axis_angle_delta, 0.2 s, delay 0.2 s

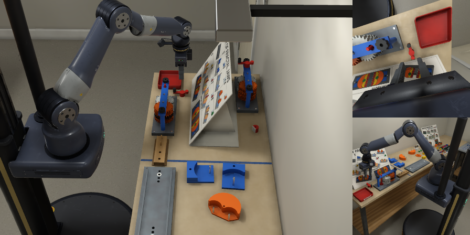R 469 394 920, 0 1 -100, -2 100 1, 34. Base. Camera 527 -1120 2022, -4 75 -67, 100 4 -2

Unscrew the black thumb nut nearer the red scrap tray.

position: -1.2 -0.8 4.5; rotation: 0.00 -0.01 -1.00 14.5; gripper: 3.9
base: 0.0 0.0 0.0
